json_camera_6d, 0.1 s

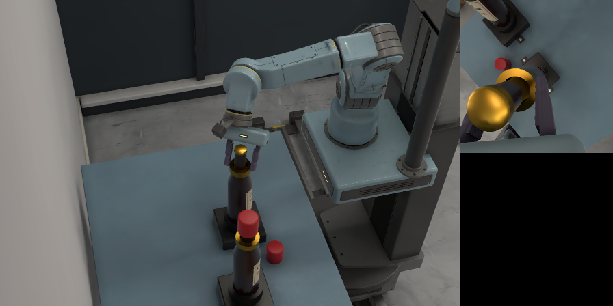R 1 18 1680, -17 96 24, -96 -21 18, 50. Base. Camera 1506, 0 -68 -74
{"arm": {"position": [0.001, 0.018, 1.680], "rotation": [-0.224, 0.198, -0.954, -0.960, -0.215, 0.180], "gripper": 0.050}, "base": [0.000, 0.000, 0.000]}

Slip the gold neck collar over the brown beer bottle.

{"arm": {"position": [0.000, 0.019, 1.680], "rotation": [-0.223, 0.198, -0.954, -0.960, -0.216, 0.180], "gripper": 0.067}, "base": [0.000, 0.000, 0.000]}
